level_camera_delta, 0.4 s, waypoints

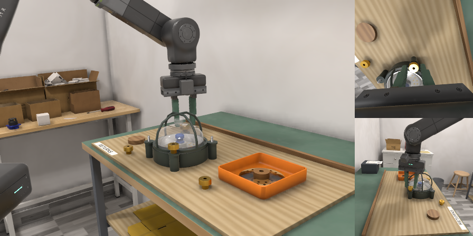R 9 217 831, 0 100 0, 97 0 23, 31. Camera 298, -1 24 97, 100 5 0

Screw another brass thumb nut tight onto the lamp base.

R500502500500477500469
